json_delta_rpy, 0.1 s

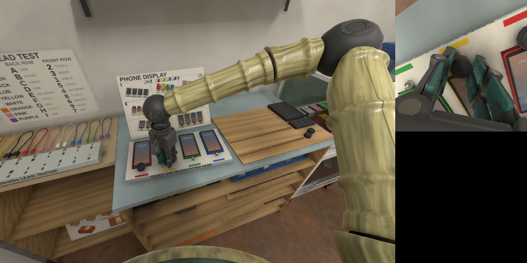R 541 122 903, 0 0 -100, 45 89 0, 30. Base. Camera 135 -1 1391, 76 1 -65, 1 -100 0

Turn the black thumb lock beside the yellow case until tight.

{"arm": {"position": {"x": -0.1, "y": -0.3, "z": -0.2}, "rotation": {"roll": 0.0, "pitch": 0.0, "yaw": -11.5}, "grip": 0.22}}
